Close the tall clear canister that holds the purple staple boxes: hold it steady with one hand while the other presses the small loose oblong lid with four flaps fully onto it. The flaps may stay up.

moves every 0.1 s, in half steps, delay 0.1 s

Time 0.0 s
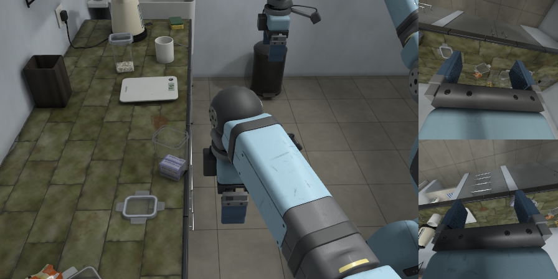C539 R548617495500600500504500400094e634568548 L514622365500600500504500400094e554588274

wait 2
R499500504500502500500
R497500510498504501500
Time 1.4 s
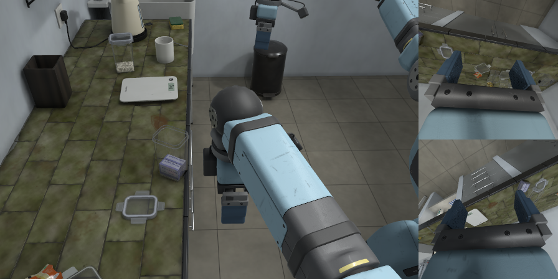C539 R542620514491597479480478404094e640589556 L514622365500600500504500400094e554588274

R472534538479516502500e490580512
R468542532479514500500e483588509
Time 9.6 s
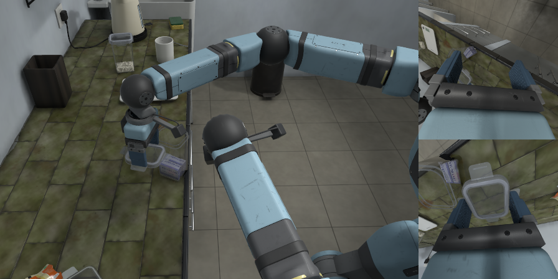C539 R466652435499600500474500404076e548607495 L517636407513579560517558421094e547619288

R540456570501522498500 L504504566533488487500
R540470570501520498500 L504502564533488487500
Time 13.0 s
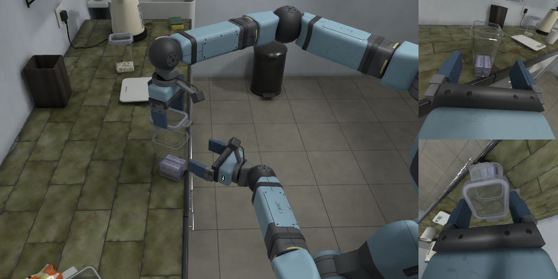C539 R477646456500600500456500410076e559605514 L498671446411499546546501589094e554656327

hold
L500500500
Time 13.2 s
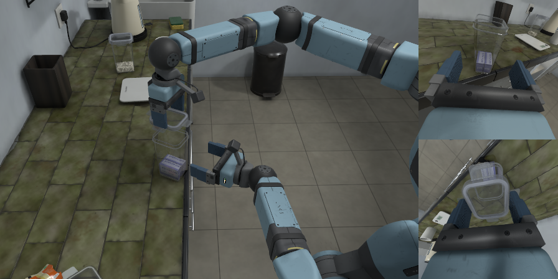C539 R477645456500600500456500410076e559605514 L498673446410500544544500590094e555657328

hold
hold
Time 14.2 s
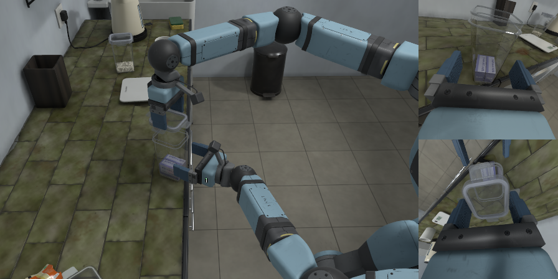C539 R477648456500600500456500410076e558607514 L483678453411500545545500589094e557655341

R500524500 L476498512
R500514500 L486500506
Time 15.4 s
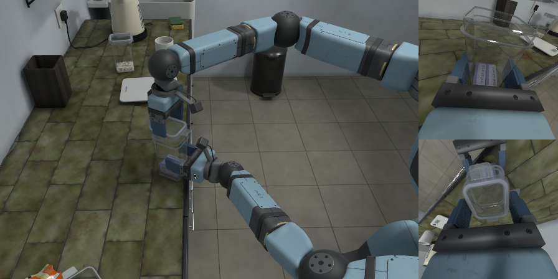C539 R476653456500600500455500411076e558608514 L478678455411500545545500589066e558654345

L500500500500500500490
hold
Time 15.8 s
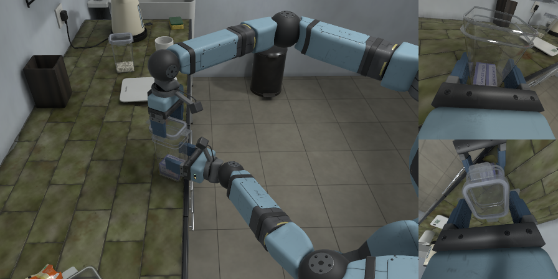C539 R476653456500600500455500411076e558608514 L478678455411500545545500589065e558654345

hold
R502504499
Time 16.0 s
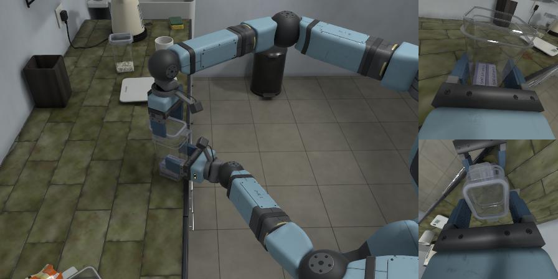C539 R476653456500600500455500411076e558608514 L478678455411500545545500589065e558654345

R507508498
R507514498
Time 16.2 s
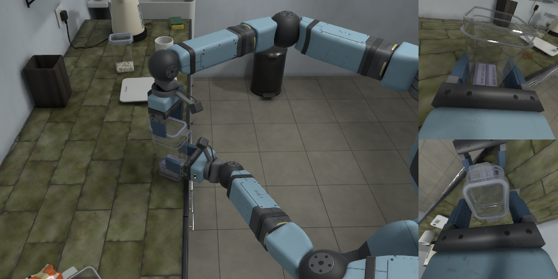C539 R477654456500600500455500411076e558609514 L478678455411500545545500589065e558654345

R502518499
R500516500500502500500
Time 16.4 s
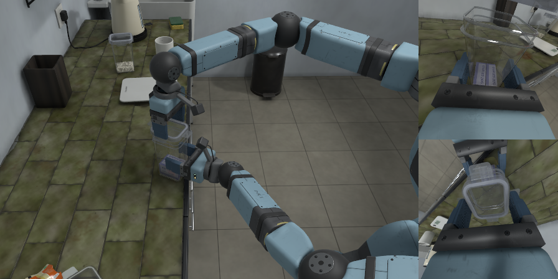C539 R477655456500600500455500411076e559609514 L478678455411500545545500589065e558654345

R500512500
R502510501
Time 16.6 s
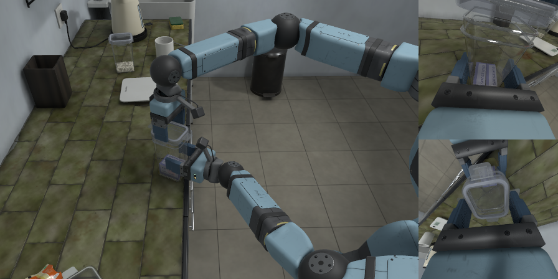C539 R477657455500600500454500411076e559610514 L478678455411500545545500589065e558654345

R500512500
R500512500
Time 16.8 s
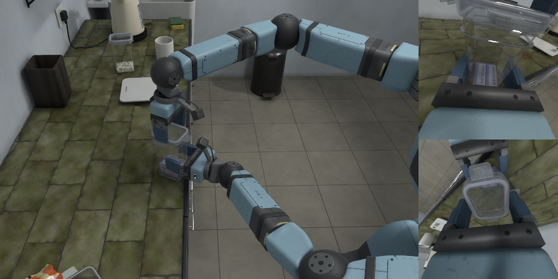C539 R478658456500600500454500411076e559611515 L478678455411500545545500589065e558654345

R500512500
R500512500
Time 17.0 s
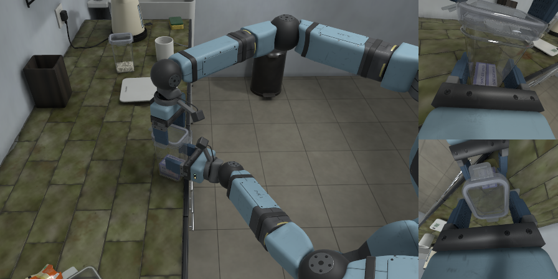C539 R478660455500600500454500411076e559612514 L478678455411500545545500589065e558654345

R500512500
R500514500
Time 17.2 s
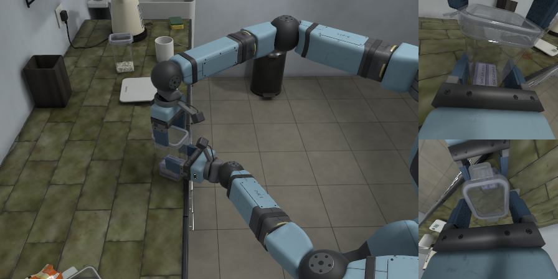C539 R478660455499600500454500411076e559612515 L478678455411500545545500589065e558654345

R499516502e500502500
Re500498500
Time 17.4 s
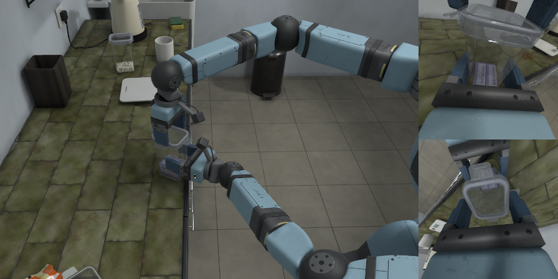C539 R478660455499600500454500411076e559612514 L478678455411500545545500589065e558654345

hold
hold
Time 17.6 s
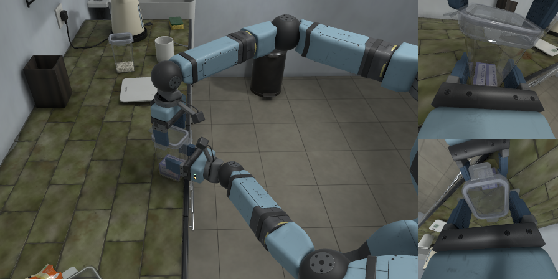C539 R478660455499600500454500411076e559611514 L478678455411500545545500589065e558654345

hold
R500510500
R500506500500500500518 L500500500500500500529
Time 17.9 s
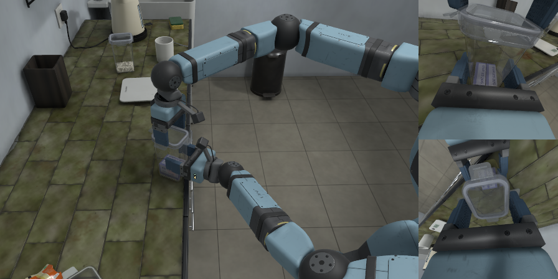C539 R478660455499600500454500411076e559611514 L478678455411500545545500589065e558654345

R499504502
hold
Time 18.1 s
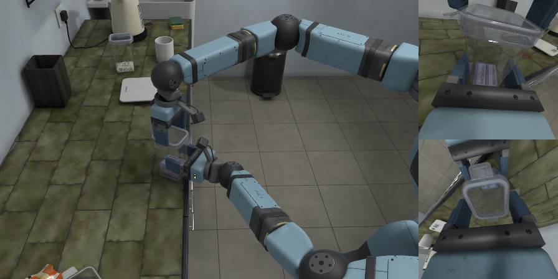C539 R478660456499600500454500411084e559611515 L478678455411500545545500589067e558654345

R500500500 L500500500
R501496498
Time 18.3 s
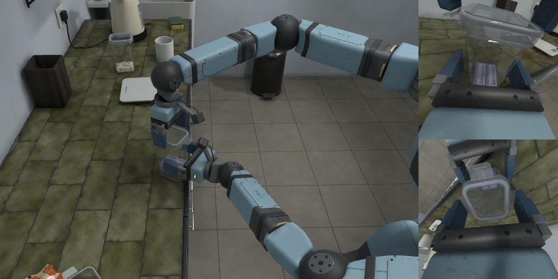C539 R477661456499600500454500411094e559611515 L478678455411500545545500589094e558654345

R500488500 L509500497
R502476501 L520500489
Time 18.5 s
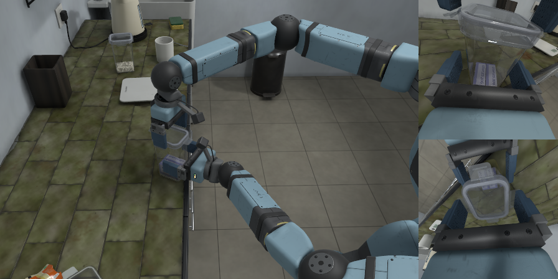C539 R478660456499600500454500411094e559611515 L478678455411500545545500589094e558654345

R504458499 L535500481
R506442500 L545498476
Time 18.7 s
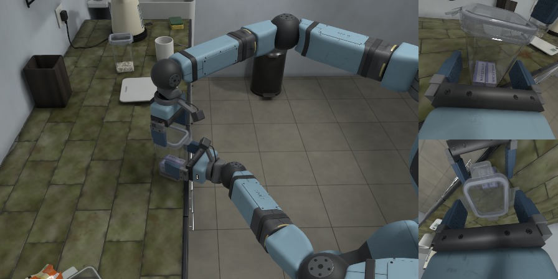C539 R478658456499600500454500411094e559610515 L481678454411500545545500589094e558655343

R513434500 L554494474
R519436499e507468506 L556492473
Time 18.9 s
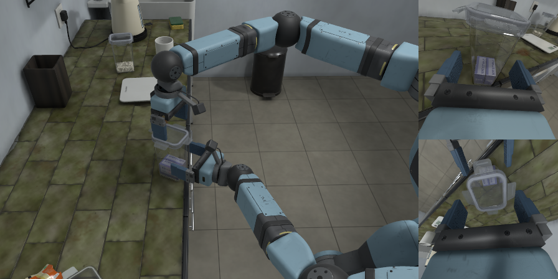C539 R478652456499600500454500411094e559608515 L486678452411500545545500589094e557656338

R523440500 L552490474e492504458
R525448499 L544488478e494502465
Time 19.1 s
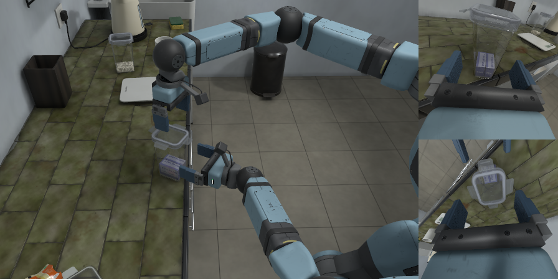C539 R481643456499600500454500411094e561603517 L493677448411501545545500589094e555657330

R521464500 L532490484e495500476
R512478501 L519492491
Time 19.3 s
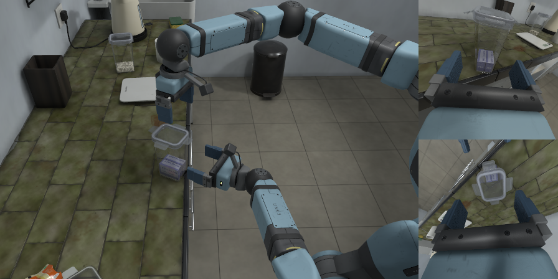C539 R484637455499600500454500411094e562601518 L498675446411500545545500589094e555657327

R506492502 L507496496
hold
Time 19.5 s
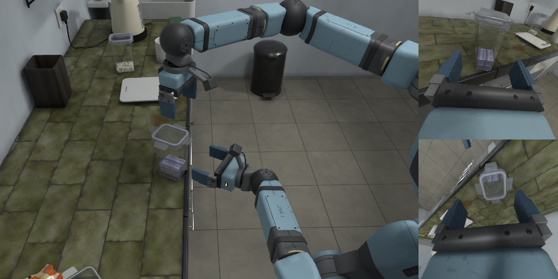C539 R485636456499600500454500411094e562601518 L499675445411500545545500589094e555657326

L500500500
hold
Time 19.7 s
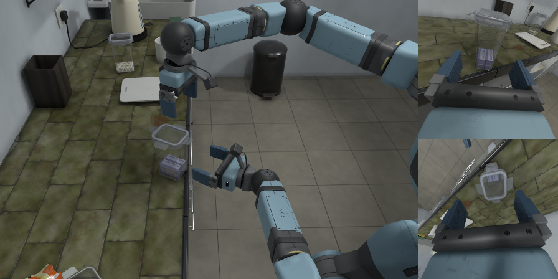C539 R485636456499600500454500411094e563601518 L500675445411500545545500589094e555657326

hold
hold
hold
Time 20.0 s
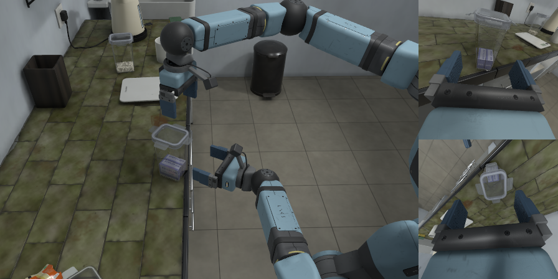C539 R485636456499600500454500411094e563601518 L500675445411500545545500589094e554657326

hold
hold
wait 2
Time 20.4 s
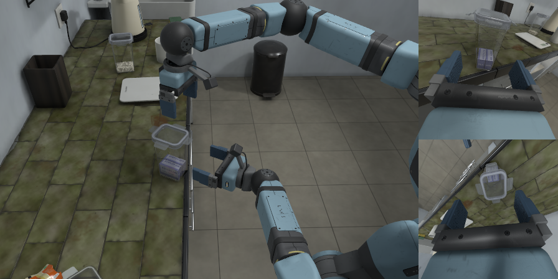C539 R485636456499600500454500411094e562601518 L500675445411500545545500589094e554657326

hold
hold
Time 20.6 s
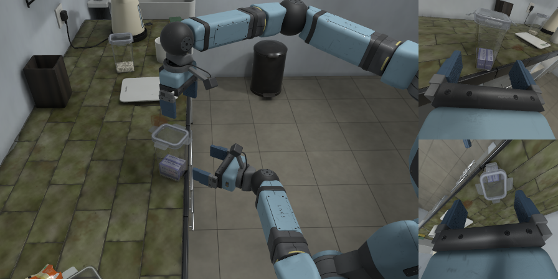C539 R485636456499600500454500411094e562601518 L500675445411500545545500589094e554657326

hold
hold
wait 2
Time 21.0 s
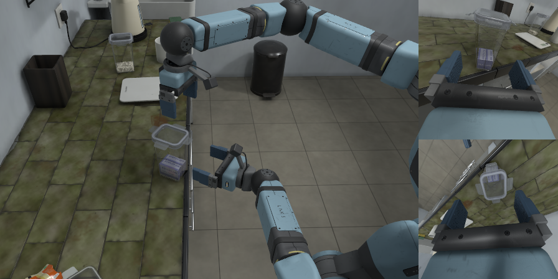C539 R485636456499600500454500411094e562601518 L500675445411500545545500589094e554657326

done
